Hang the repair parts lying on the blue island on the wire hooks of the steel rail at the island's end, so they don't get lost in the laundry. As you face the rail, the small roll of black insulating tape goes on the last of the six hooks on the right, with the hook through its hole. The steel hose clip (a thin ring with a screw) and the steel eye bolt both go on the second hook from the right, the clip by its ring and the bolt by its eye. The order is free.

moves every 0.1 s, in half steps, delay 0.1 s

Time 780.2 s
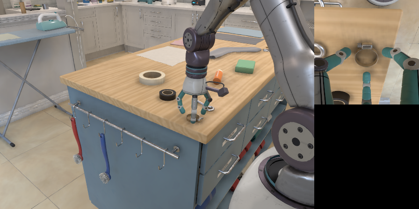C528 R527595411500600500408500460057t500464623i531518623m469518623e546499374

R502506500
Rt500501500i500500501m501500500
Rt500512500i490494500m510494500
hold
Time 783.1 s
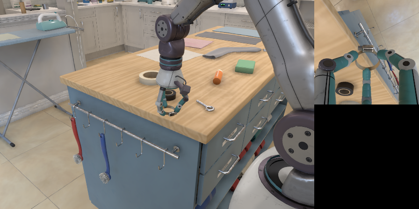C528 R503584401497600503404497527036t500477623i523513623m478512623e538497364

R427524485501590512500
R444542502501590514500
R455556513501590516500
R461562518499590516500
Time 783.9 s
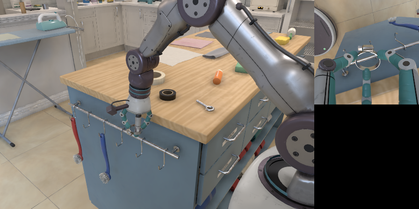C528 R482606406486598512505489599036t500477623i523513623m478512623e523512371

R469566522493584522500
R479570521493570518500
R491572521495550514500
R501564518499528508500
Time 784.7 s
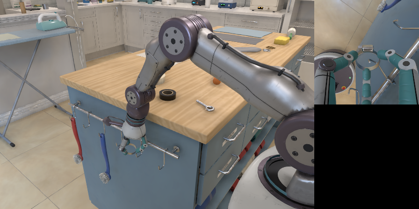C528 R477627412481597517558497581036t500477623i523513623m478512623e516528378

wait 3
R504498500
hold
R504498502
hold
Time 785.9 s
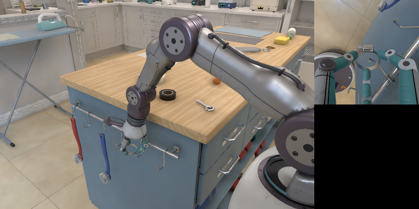C528 R478628412481597517558497581036t500477623i523513623m478512623e516528379

R512514499
R506514502
R504516504
R504518504500502500500
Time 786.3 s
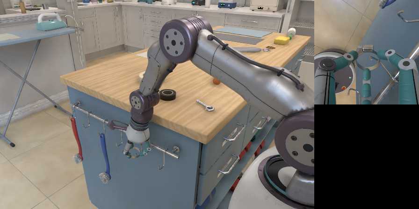C528 R480631412481597517559497581036t500477623i523513623m478512623e516530380

R504518504
R504518502
R504516502
R504512502
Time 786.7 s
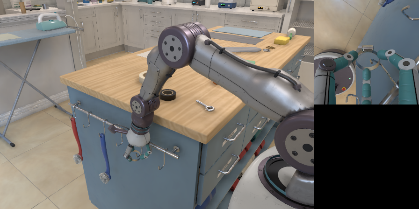C528 R480635412481597517560497580036t500477623i523513623m478512623e515533381

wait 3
Rt500504499i496497499m504498499
Rt500501500i499500500m501500500
Rt500498500i502501500m498501500
Rt500496500i503502500m497502500
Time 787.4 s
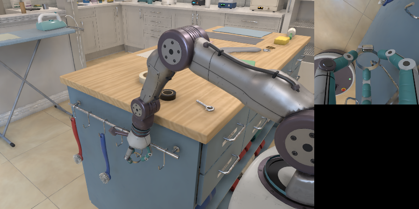C528 R481637412481597517560497580039t500476624i524514623m477513623e515534381

Rt500489500i508505500m492505500
Ri507504500m493504500
Ri503502500
Rm498501500
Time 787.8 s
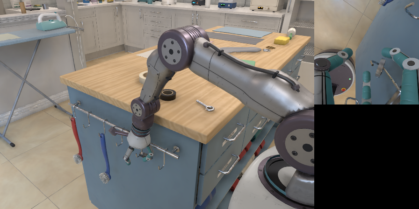C528 R481637412481597517560497580056t500466624i531518623m470517623e515534381

hold
hold
R502496498
R499480488500498500500
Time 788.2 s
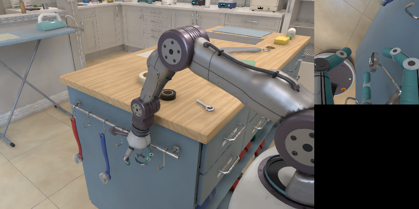C528 R481636412481597517560497580056t500465624i530517623m470517623e515534381

R497460478500494502500
R498438474504492504500
R498418476509490509500t500495499i505503500m495503500
R501400480517486515500t500484499i514508500m486508500
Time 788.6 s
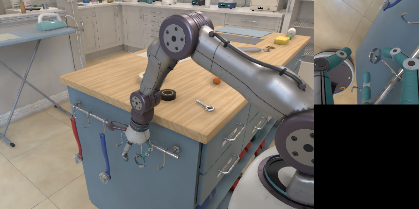C528 R480624408477595520555496583058t500464623i531518623m469518623e517522376

R503388486521484519500
R505380490523484519500t500490500
R507380492523486519500
R516384501525490518500
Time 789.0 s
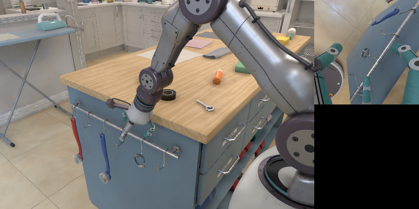C528 R480599405462587532546488588087t500449623i543525623m457525623e528503366

R527388516527492518500
R547404539527500514500
R562426560527508510500
R573454578522514507500
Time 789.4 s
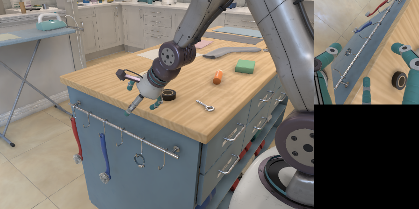C528 R488578412453574548548476585088t500449623i544525623m456525623e542493359

R580476587518518503500
R584492593516520499500
R584500595514522497500
R576508591512520497500
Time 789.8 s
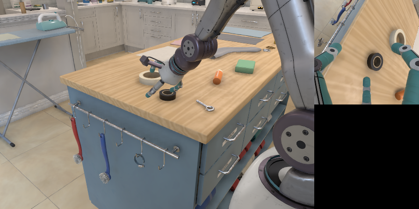C528 R505575430460567562559466574088t500449623i544525623m456525623e547493364

R561514582510516497500
R534522566506510498500
R511526547
R504518524502502500500
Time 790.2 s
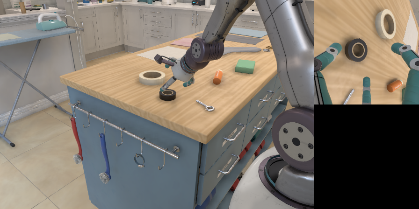C528 R512579444466565568563462567088t500449623i544525623m456525623e547498373

R503506508
hold
hold
hold
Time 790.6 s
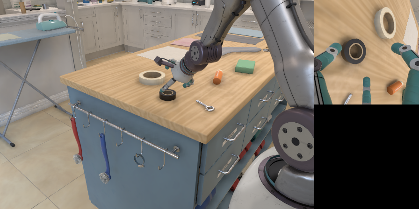C528 R512580445467564569564462567088t500449623i544525623m456525623e547498374

hold
hold
hold
hold
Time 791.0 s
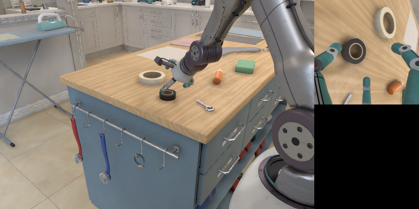C528 R512580445467564569564462567088t500449623i544525623m456525623e547498374

hold
hold
hold
hold
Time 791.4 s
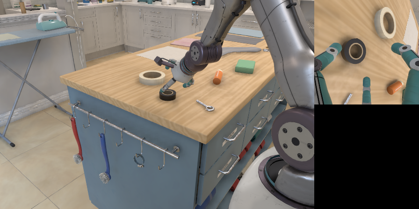C528 R512580445467564569564462567088t500449623i544525623m456525623e547498374

hold
hold
R493512514
R484526527
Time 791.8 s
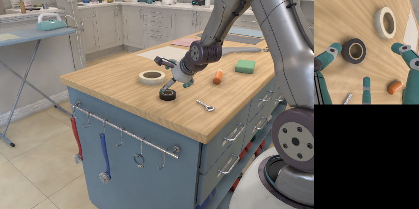C528 R512581446467564569564462567088t500449623i544525623m456525623e547499375

R482534529
R486534525
R489532519
R493528512t500509500i495497500m505497500
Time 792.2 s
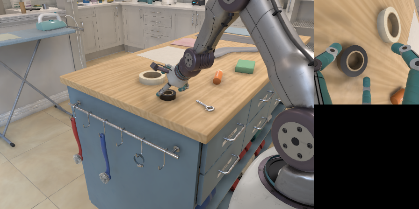C528 R508588452466565569564462567088t500449623i544525623m456525623e543506381

R498518506t500514500i490494500m511494500
R500510502i489494500
R502504500t500498500i498499500m502499500
R502502498t500501500i495497500m505497500
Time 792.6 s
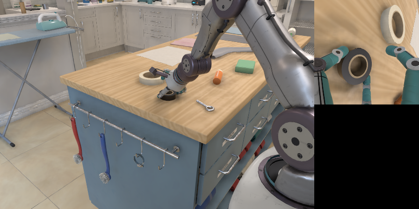C528 R508591453466564569564462567068t500459623i535520623m464521623e542508383

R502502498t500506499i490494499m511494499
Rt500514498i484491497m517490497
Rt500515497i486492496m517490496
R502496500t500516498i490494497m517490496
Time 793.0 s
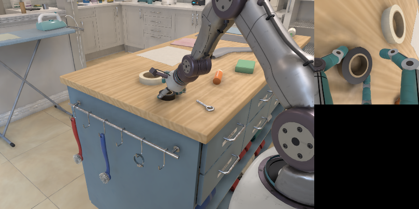C528 R508591453466564569564462567056t500460623i522513621m467519623e542508383

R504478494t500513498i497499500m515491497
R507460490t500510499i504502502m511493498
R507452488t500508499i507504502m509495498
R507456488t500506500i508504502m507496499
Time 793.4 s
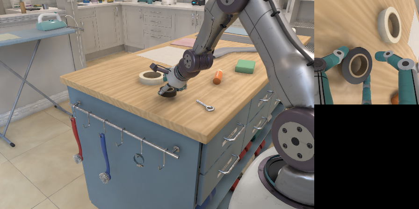C528 R509584451466564569564462567056t500460623i522513621m466520623e544504379

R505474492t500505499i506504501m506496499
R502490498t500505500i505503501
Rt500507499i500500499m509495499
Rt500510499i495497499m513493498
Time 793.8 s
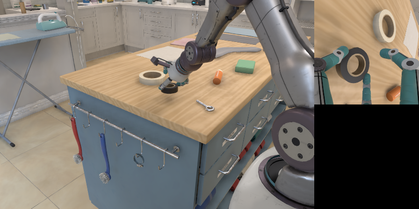C528 R509581450466564569564462567061t500460623i528516622m466520623e545501377

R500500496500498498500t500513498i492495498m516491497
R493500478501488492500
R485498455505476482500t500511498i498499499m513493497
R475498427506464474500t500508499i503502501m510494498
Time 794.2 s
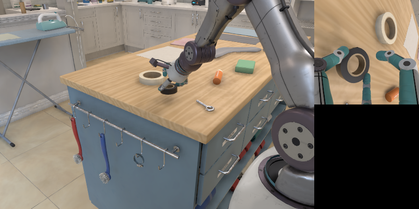C528 R507581445465566567555457572055t500461623i521512621m466520623e545500375

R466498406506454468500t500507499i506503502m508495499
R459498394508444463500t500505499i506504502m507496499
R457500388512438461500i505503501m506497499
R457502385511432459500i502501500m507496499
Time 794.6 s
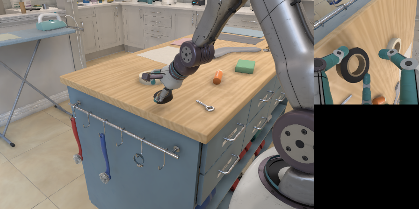C528 R499581424459572556511443581060t500460623i527515623m466520623e544494365

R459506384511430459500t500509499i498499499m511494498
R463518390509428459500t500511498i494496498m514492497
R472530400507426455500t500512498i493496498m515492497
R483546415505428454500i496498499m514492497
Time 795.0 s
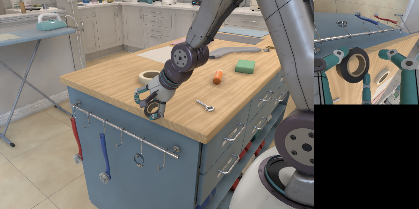C528 R492585401457582539453443567057t500461623i523513621m466520623e541492357

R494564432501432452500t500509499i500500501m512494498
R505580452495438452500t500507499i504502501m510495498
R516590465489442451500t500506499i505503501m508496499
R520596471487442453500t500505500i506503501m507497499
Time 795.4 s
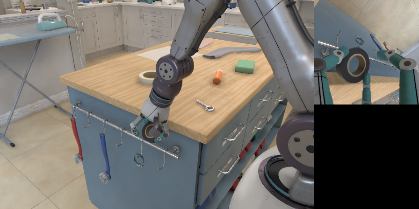C528 R493601390475595520412469535058t500460623i524514622m466520623e531498361

R522596475483444457500i504502501m507497499
R523594485484456467500t500508499i499499500m510495498
R520588495489472479500t500512498i493496498m514493497
R516572505493488490500t500513498i492496498m515492497
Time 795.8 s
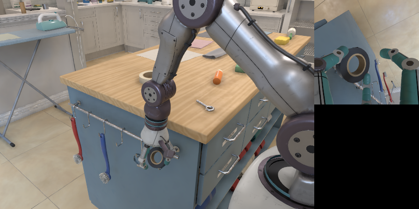C528 R498622386495600504400495506059t500460623i525515622m466520623e520513369

R513550509t500512498m514493497
R508526507500502500500t500510499i501500500m512494498
Rt500507499i505503501m510495499
Rt500506500i506504502m508496500
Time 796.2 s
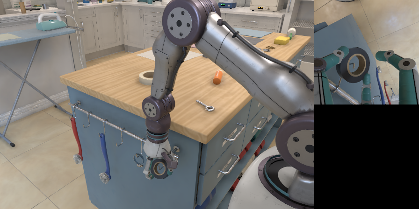C528 R499629387497600503400497505056t500460623i522513621m466520623e518518373

Rt500505500i506504502m507497500
R500498502t500506499i503502501m508496499
R491500511502500502500t500508499i499499500m510495498
R483502517502500504500t500510498i495497498m513494497
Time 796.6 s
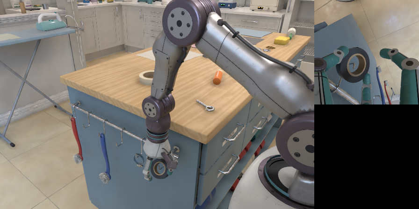C528 R498629388496600503400496506060t500460623i527516623m466520623e517519373

R489504517502502504500m513493497
R499508510502504504500i497499499m512494498
R506512508504504506500t500508499i501501500m511495498
R508514507504504506500t500507499i503502501m509496499
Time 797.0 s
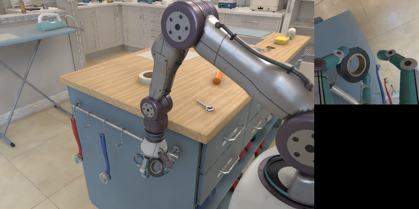C528 R497631390494600505401493507057t500460623i523513621m466520623e517521374

R507514510504504504500m509496499
R506512508502504504500t500506499i503502501m508497499
R504508506502506502500t500507499i501500500m510496498
R502504504500506502500t500508499i499499500m511495498
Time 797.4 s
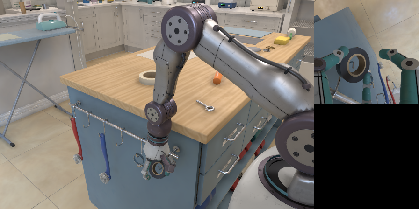C528 R498633392491599508401490511060t500460623i526515622m466520623e517523376

R500506506500508500500t500510499i497498499m513494498
R499510508498510500500i496498499m513494498
R497514512498510500500i498499500m512494498
R497516512498510500500t500508499i500500501m511495498
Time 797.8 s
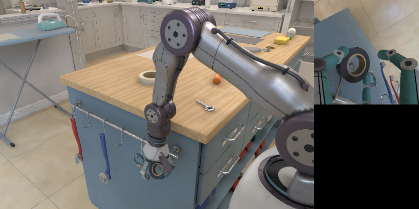C528 R497636393492599507402491517057t500460623i523513621m466520623e516525377

R497514512498512500500i502501501m510496499
R499512510498510500500t500506499i503502500m509497499
R499508508500506500500i504502500m508497499
Rt500505499m507497499
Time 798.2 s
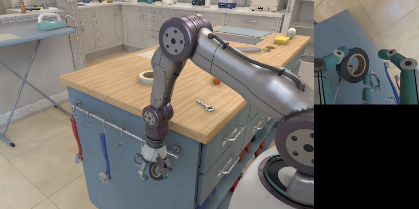C528 R496639395493600507403491524059t500460623i526515622m466520623e516528378

Rt500507499i499500500m510496498
Rt500511499i495497499m514494498
R502498500500500500500i494497499m514493498
Rt500506501i501500502m509496500
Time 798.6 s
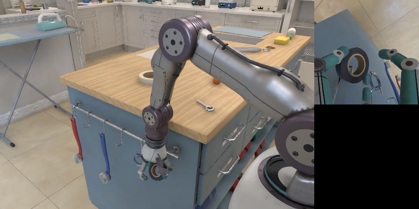C528 R496639396493600507403491524057t500461623i523513621m466520623e516528378

Rt500492503i515509505m496503503
Rt500481502i525515504m484510502
Rt500474499i532518499m479512500
Rt500481498m483510498
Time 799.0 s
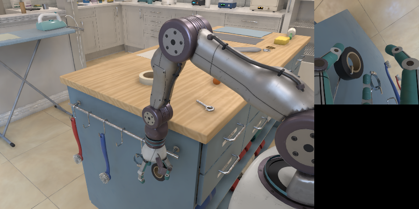C528 R496639396493600507403491524096t500443626i546526626m453527626e516528378

Rt500490498i514508497m488507497
Rt500495498m493504498
Rt500496499
hold
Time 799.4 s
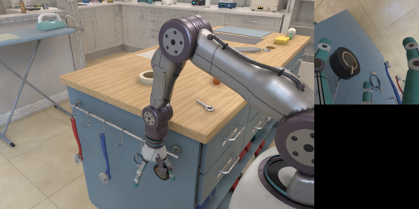C528 R496639396493600507403491524119t500431623i560534623m441534623e516528378

R502496498t500505500i495497500m505497500
R497478490500496500500t500513500i489494500m510494500
R493454480m510494500
R496428476498510500500t500510499i492495499m509495499
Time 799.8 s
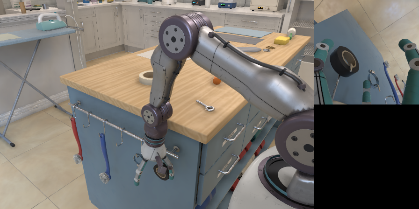C528 R495634393493600506403491523103t500441624i550529624m450529624e516524376

R502408476496528500500t500506499i491495499m509495499
R511388479494546498500t500506500i491495500m510495500
R517376483492558499500t500505500i490494498m511494497
R523374487492566499500t500506500i489494495m511494494
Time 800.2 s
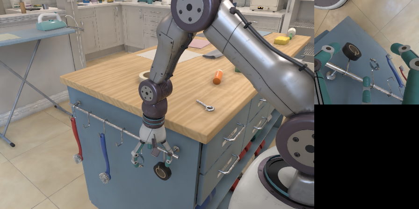C528 R496611389494600505414493551082t500449623i540523623m461523623e525506367

R528376494492572499500t500508500i489494491m511494490
R543390511492584499500t500509498i489494490m511494491
R558410530494594498500t500509496i490494493m510494494
R573440551494598498500t500508493i490494496m509495497
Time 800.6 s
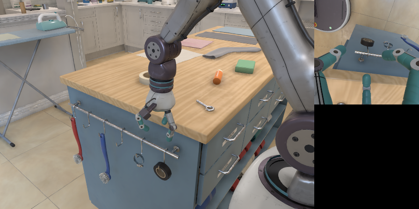C528 R505588390497600503458496591053t500460621i526515613m475514612e539494359

R582466567494600498500t500511491i491495499
R589486579496600498500t500511492i495497499m505497499
R593498584498600500500t500509495i497498500m503498500
R596506588498600500500t500506498
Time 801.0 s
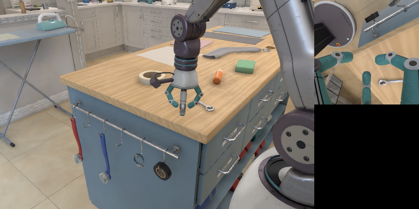C528 R523583405499600501530499595033t500472612i518511611m482511611e548493365

R596508590498598500500t500505500
R590512589498590500500t500505500
R575516581500576500500t500504499i498499499m502499499
R544524567500548500500t500504498i495497497m504497497
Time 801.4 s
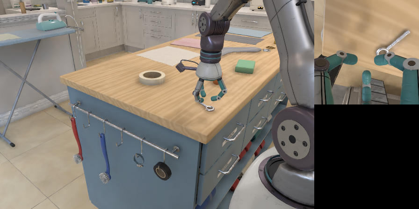C528 R541585423500600499582500558028t500478611i517510611m483510611e555498376

R517528549502522500500t500501500i501500500m499500500
R504520526m499501501
Rt500500501
R500500500500500500500i501501501
